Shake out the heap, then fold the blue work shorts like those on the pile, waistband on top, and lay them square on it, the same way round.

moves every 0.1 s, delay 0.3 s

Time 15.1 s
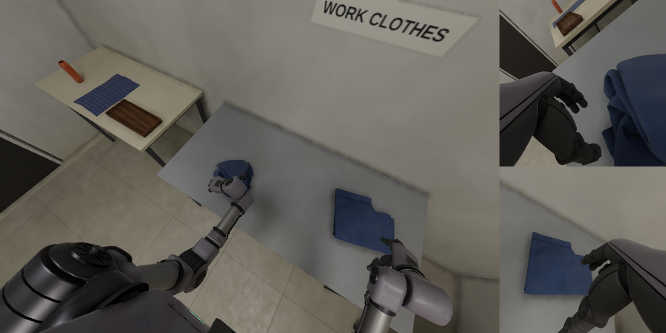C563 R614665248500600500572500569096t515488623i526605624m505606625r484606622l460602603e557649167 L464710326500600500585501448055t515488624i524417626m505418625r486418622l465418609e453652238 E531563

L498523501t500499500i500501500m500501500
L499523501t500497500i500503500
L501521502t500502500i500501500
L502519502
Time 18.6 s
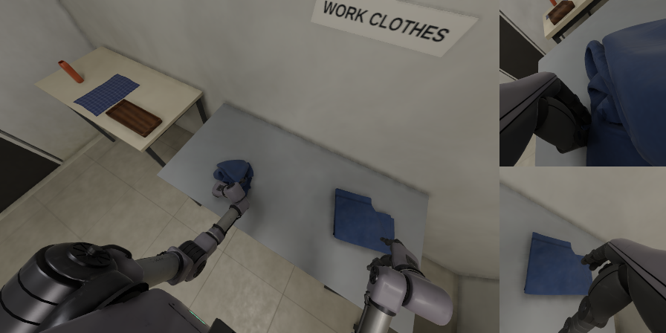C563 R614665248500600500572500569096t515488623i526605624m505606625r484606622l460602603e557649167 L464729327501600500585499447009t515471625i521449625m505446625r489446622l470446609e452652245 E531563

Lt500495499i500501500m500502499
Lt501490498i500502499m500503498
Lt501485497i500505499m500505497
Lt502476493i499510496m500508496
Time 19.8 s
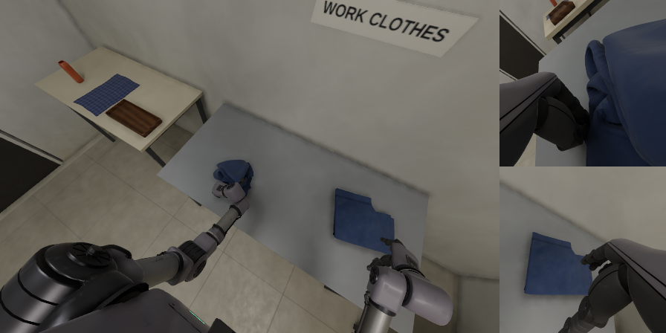C563 R614665248500600500572500569096t515488623i526605624m505606625r484606622l460602603e557649167 L463729327501600500585500447000t515463624i521451625m505451625r489453622l472451609e452652244 E531563

L494484498
L493484498
L493485498
L492485498
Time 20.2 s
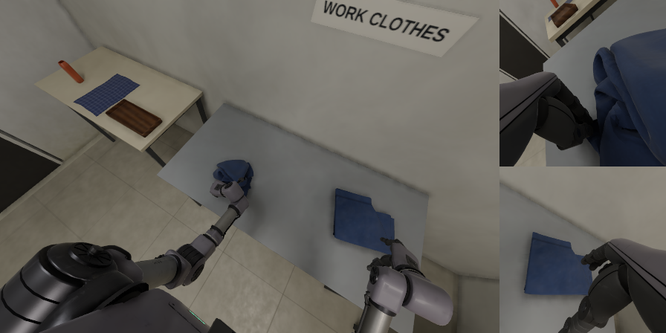C563 R614665248499600500572500569096t515488623i526605624m505606625r484606622l460602603e557649167 L461722326500600500585500447000t515462624i521450626m505451625r489453622l472451609e450653241 E531563

L491485497
L491487497
L493490497
L496494499
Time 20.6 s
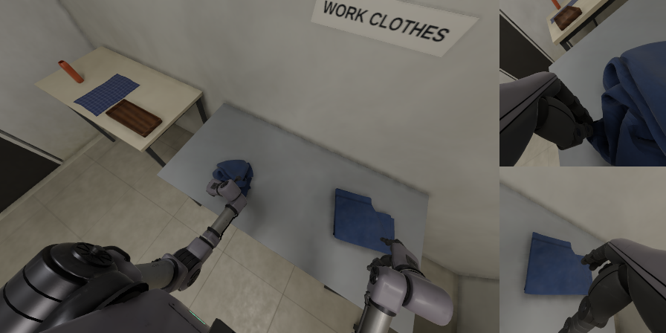C563 R614665248499600500572500569096t515488623i526605624m505606625r484606622l460602603e557649167 L458716325500600500585500447000t515462624i521450626m505451625r489453622l472451609e447653238 E531563

L498498499
hold
L500500500
hold
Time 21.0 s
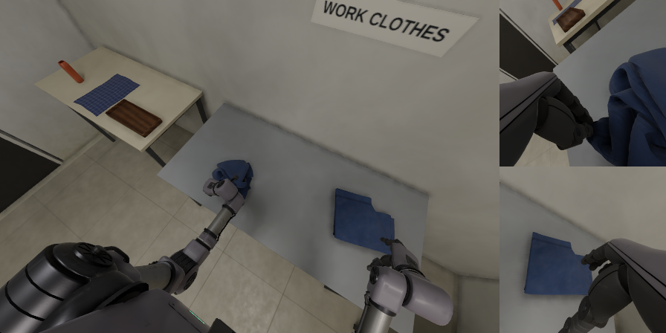C563 R614665248500600500572500569096t515488623i526605624m505606625r484606622l460602603e557649167 L456713325500600500585500447000t515462624i521450626m505451625r489453622l472451609e445653237 E531563

hold
L500498501500502501500
L499496502500504501500
L499494503501505500500
L499492504501506500500
L499490505501508501500
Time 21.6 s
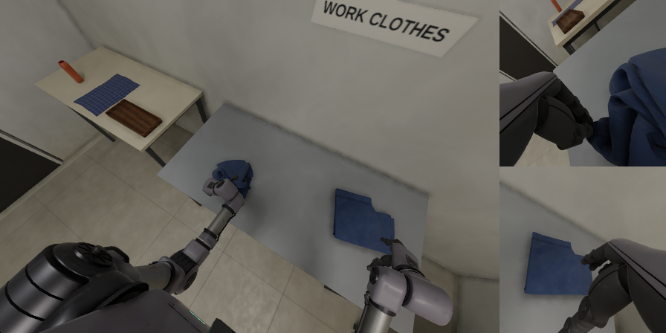C563 R614665248500600500572500569096t515488623i526605624m505606625r484606622l460602603e557649167 L456712325499600500583501445000t515462624i521450626m505451625r489453622l472451609e445653236 E531563

L499489506502509501500
L499486506502511501500
L500484507502512501500
L501482508502513502500
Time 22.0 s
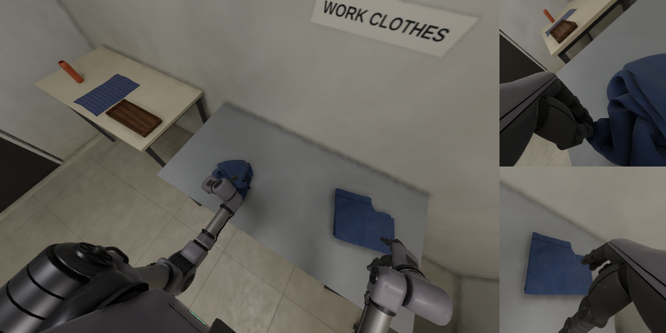C563 R614665248499600500572500569096t515488623i526605624m505606625r484606622l460602603e557649167 L455708327499600502577502436000t515462624i521450626m505451625r489453622l472451609e443653235 E531563

L501479509502514502500
L502477510502515501500
L503475511503516501500
L504473511503516502500
